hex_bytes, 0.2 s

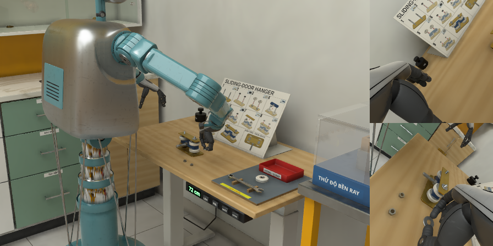R 89 686 1777, 0 100 0, -36 0 93, 8, tips 18 30 106, 18 61 107, 7 44 67. L -160 606 2174, 0 100 0, -96 0 -28, 96, tips 15 12 123, 21 -106 124, 4 -106 125. Base. Camera 749, 0 31 95, 100 0 0

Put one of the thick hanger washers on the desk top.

7FF7E79E8800800800F20800800800800800800800800800800800800800800800000800800800800800800800800800800800800
